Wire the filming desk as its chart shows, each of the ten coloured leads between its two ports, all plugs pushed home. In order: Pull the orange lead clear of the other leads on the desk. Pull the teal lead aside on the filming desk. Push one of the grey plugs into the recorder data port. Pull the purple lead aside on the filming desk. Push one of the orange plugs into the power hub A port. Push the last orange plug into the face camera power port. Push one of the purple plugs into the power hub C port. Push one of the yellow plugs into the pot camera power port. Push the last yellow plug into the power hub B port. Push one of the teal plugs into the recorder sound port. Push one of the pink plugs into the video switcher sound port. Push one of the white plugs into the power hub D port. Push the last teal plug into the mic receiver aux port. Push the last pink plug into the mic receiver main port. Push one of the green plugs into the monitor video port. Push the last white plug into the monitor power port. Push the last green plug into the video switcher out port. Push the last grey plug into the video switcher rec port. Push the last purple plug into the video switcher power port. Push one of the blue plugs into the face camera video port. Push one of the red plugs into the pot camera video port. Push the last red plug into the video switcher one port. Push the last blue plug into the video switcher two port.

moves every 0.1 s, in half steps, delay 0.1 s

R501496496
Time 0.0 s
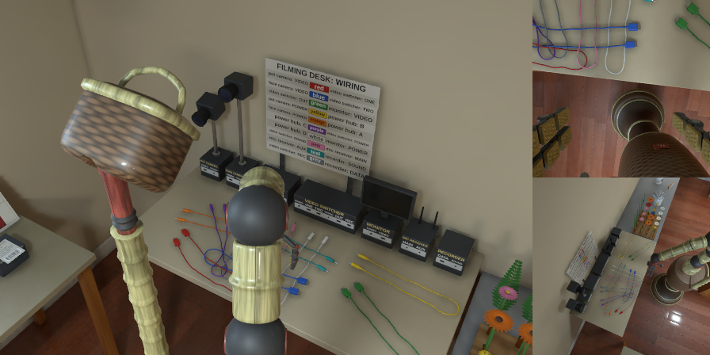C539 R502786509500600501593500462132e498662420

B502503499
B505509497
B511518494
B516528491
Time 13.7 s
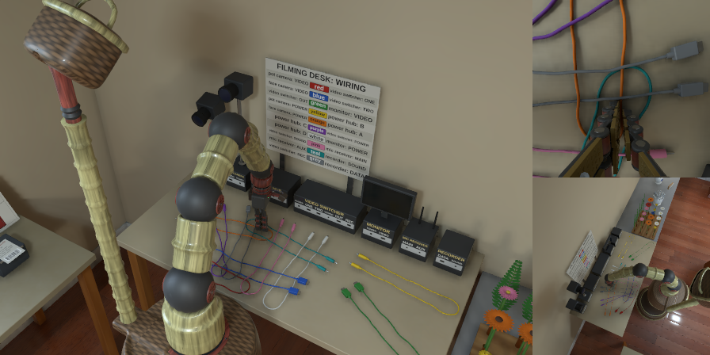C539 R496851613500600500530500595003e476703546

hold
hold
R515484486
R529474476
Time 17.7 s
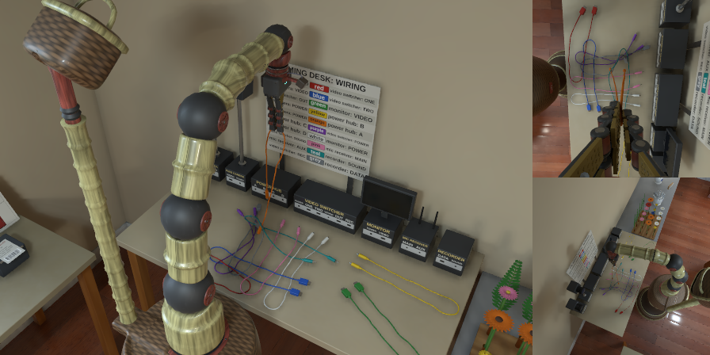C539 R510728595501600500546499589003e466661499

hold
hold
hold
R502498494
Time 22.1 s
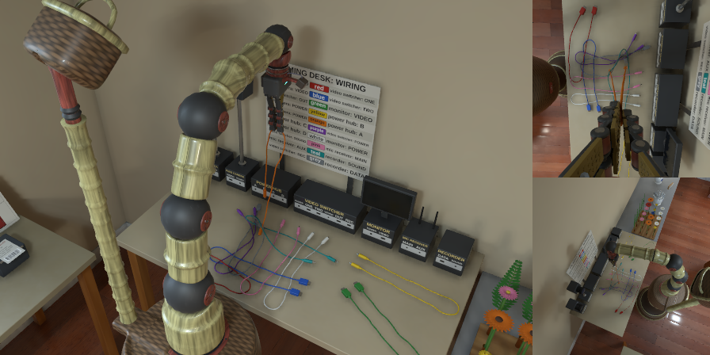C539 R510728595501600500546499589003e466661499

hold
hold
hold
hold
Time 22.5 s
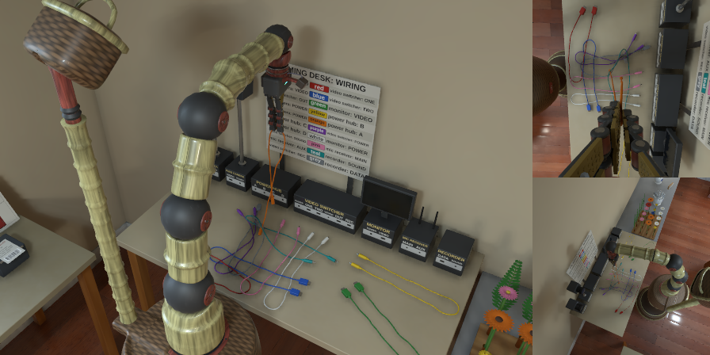C539 R510728595501600500546499589003e466661499

hold
hold
hold
hold
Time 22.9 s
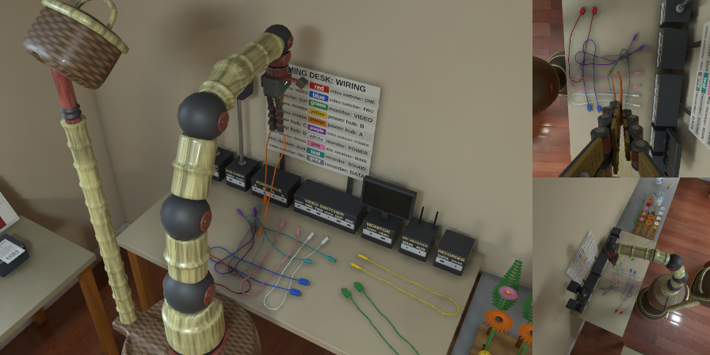C539 R510728595501600500546499589003e466661499

hold
hold
hold
hold
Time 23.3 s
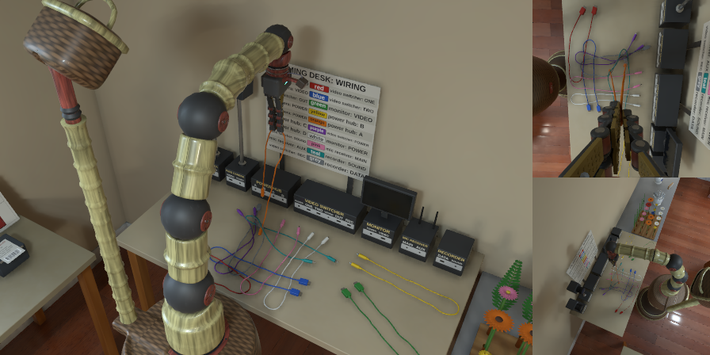C539 R510728595501600500546499589003e466661499

hold
hold
hold
hold
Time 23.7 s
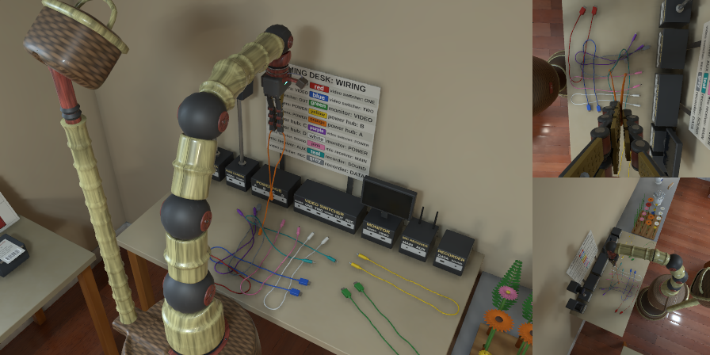C539 R510728595501600500546499589003e466661499

hold
hold
hold
hold
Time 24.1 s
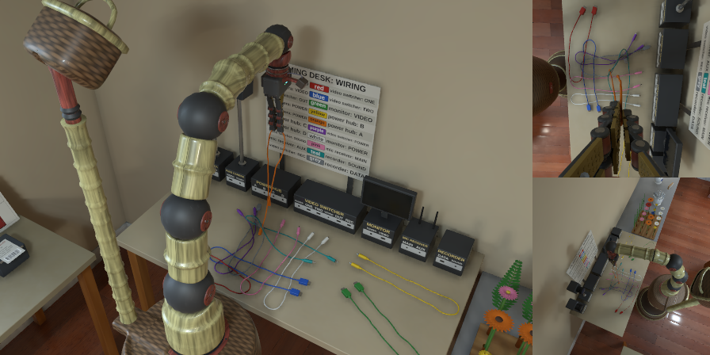C539 R510728595501600500546499589003e466661499

hold
hold
hold
hold
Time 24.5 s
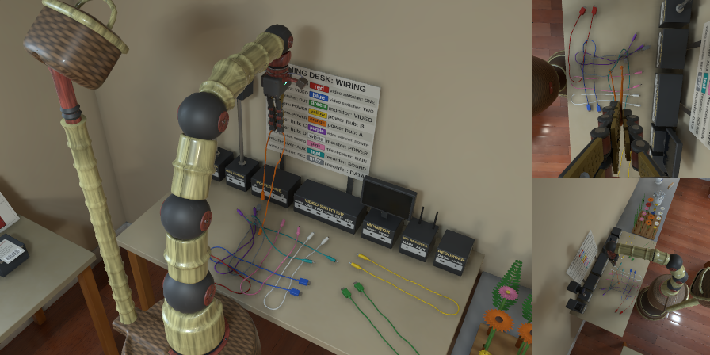C539 R510728595501600500546499589003e466661499

hold
hold
hold
hold
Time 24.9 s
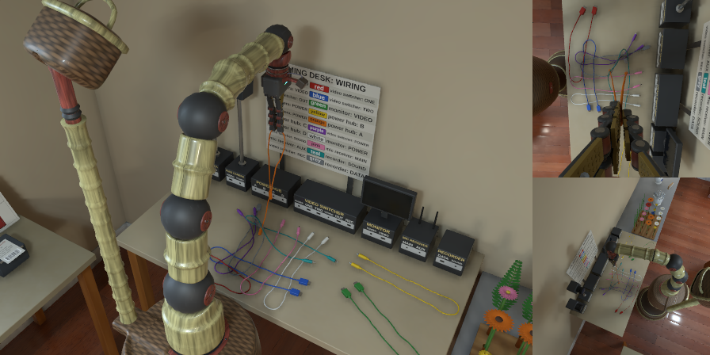C539 R510728595501600500546499589003e466661499

hold
hold
hold
hold
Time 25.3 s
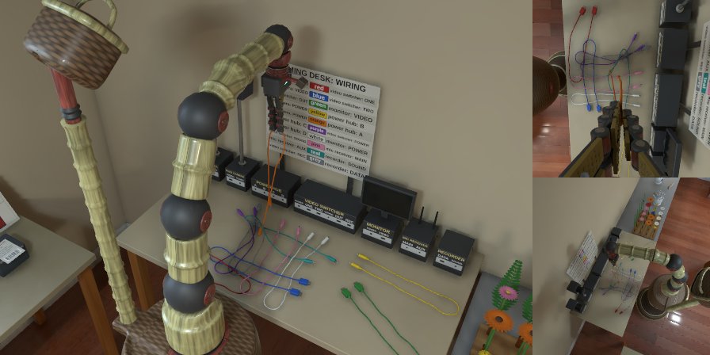C539 R510728595501600500546499589003e466661499

hold
hold
hold
hold
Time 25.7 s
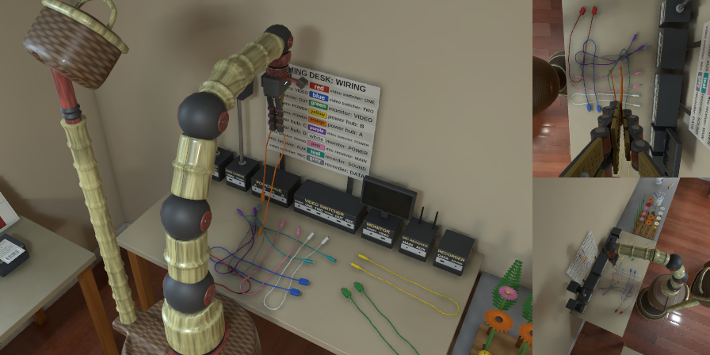C539 R510728595501600500546499589003e466661499

hold
hold
hold
hold
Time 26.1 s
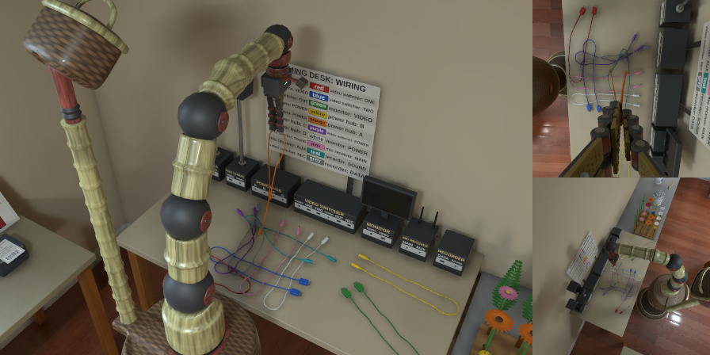C539 R510728595501600500546499589003e466661499

hold
hold
hold
hold
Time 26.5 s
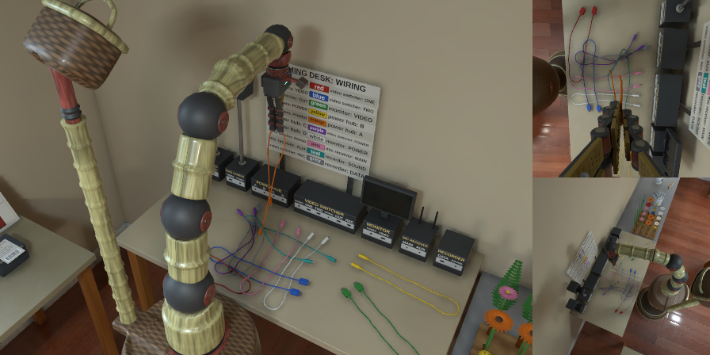C539 R510728595501600500546499589003e466661499

hold
hold
hold
hold
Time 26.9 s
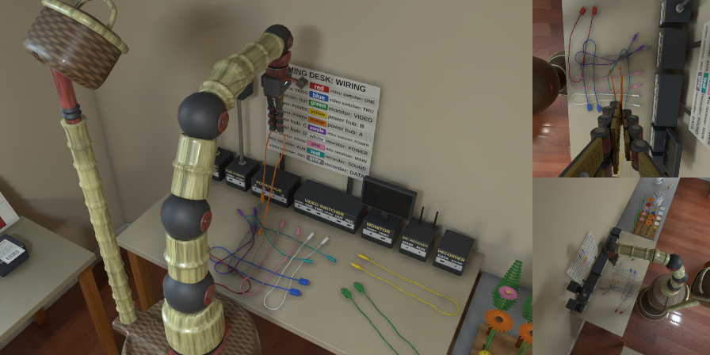C539 R510728595501600500546499589003e466661499

hold
hold
hold
hold
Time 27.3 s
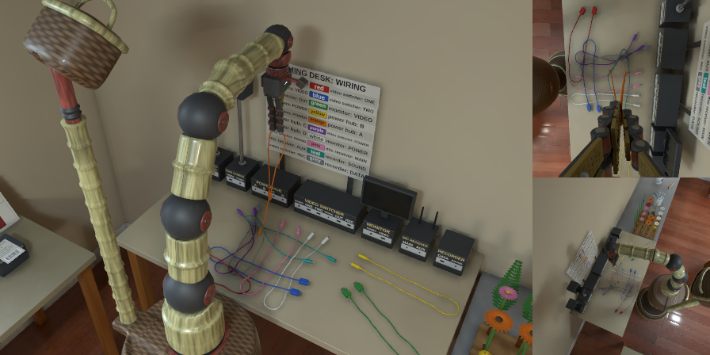C539 R510728595501600500546499589003e466661499

hold
hold
hold
hold
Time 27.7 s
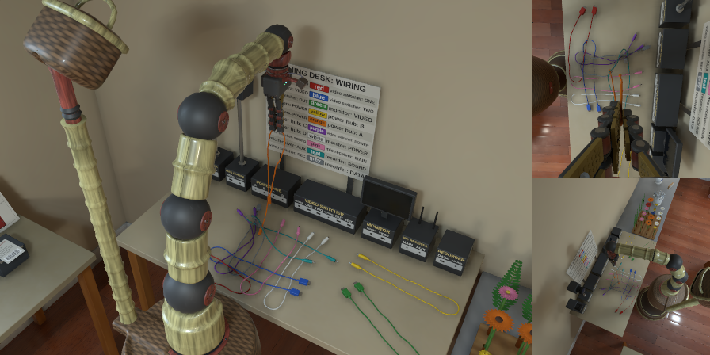C539 R510728595501600500546499589003e466661499

hold
hold
hold
hold
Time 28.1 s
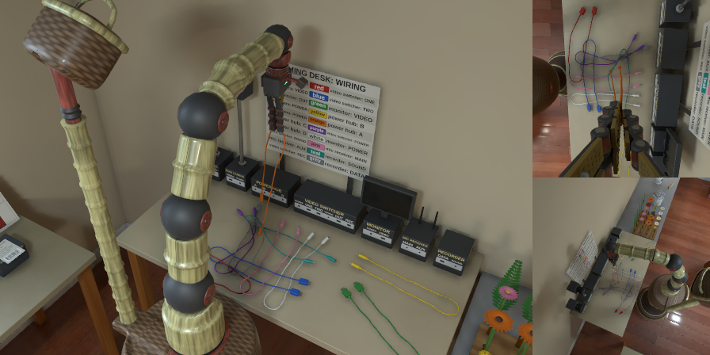C539 R510728595501600500546499589003e466661499

hold
hold
hold
hold
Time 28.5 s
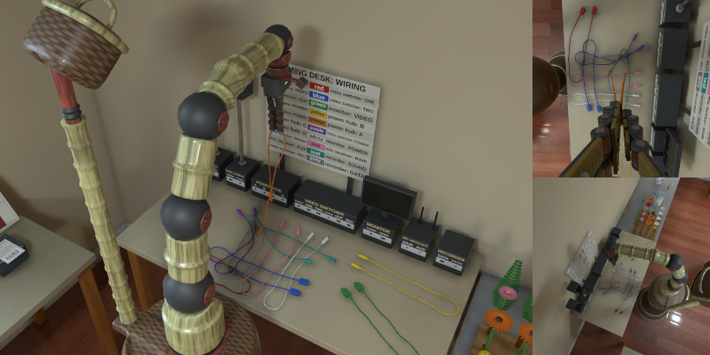C539 R510728595501600500546499589003e466661499

hold
hold
hold
hold
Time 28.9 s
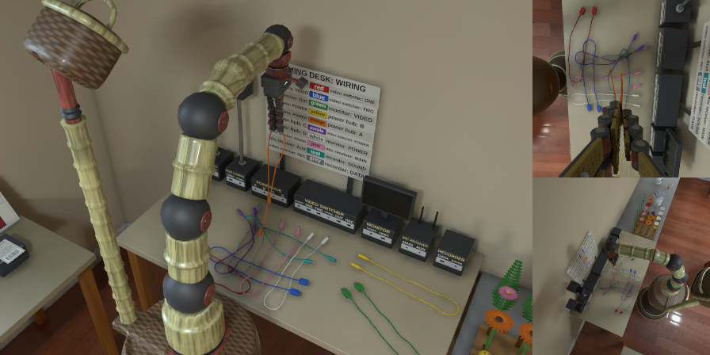C539 R510728595501600500546499589003e466661499

hold
hold
hold
hold
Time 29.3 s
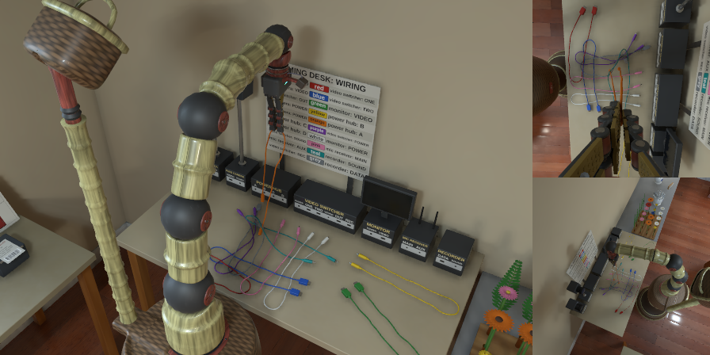C539 R510728595501600500546499589003e466661499

hold
hold
hold
hold
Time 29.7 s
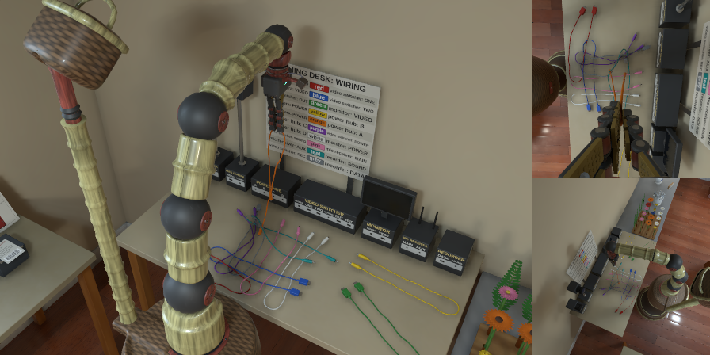C539 R510728595501600500546499589003e466661499

hold
hold
hold
hold
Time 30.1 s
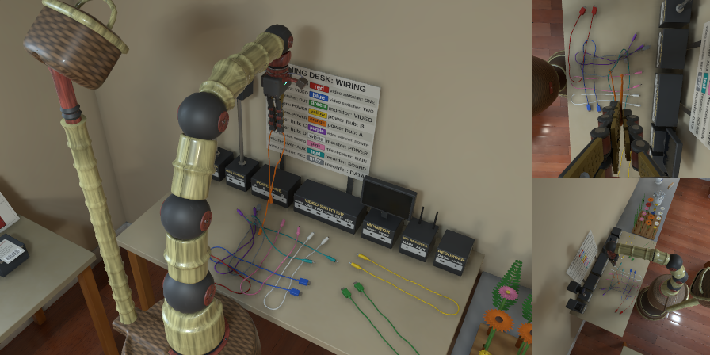C539 R510728595501600500546499589003e466661499

hold
hold
hold
hold
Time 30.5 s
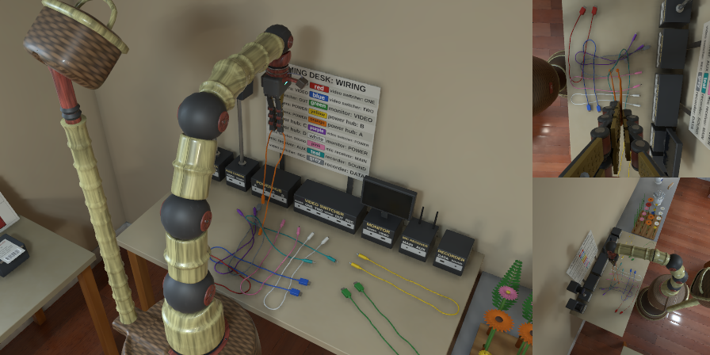C539 R510728595501600500546499589003e466661499

hold
hold
hold
hold
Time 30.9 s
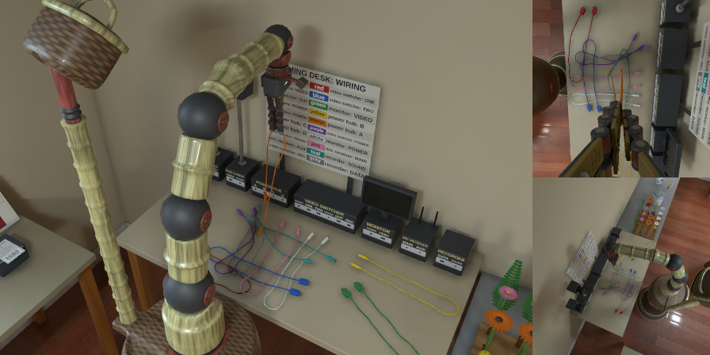C539 R510728595501600500546499589003e466661499

hold
hold
hold
hold
